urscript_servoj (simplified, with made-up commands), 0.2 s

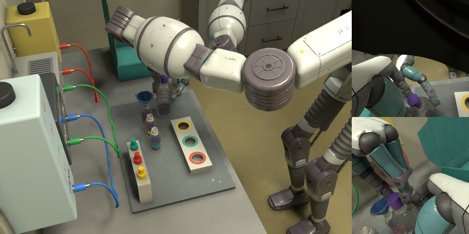R joints 43 48 -62 122 -19 -68 147, 650 -125 100, 64 53 -55, 65 -76 2, 46, tips 21 23 153, 30 89 155, 6 89 155. L joints 87 9 -75 69 104 -97 -95, 656 -127 170, 1 0 -100, 90 44 1, 9, tips 22 -39 153, 23 -81 155, 9 -56 79. Torso joints 518. Base. Camera 890 853 901, -20 -71 -67, -96 29 -2
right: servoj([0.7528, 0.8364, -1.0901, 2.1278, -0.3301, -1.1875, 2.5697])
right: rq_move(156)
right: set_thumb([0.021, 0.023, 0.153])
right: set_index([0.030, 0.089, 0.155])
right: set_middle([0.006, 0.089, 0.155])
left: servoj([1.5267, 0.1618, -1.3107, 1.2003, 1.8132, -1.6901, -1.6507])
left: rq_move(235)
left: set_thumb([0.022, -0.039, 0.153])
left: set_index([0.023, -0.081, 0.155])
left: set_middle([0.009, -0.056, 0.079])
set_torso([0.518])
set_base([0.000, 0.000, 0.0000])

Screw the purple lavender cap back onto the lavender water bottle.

right: servoj([0.7433, 0.7776, -1.0866, 2.1249, -0.3681, -1.3265, 2.5940])
right: rq_move(189)
right: set_thumb([0.023, 0.055, 0.146])
right: set_index([0.029, 0.069, 0.150])
right: set_middle([0.006, 0.080, 0.153])
left: servoj([1.4647, 0.2918, -1.2562, 1.3877, 1.7401, -1.4173, -1.1987])
left: rq_move(218)
left: set_thumb([0.022, -0.031, 0.153])
left: set_index([0.022, -0.086, 0.154])
left: set_middle([0.009, -0.055, 0.085])
set_base([0.000, 0.000, 0.0001])
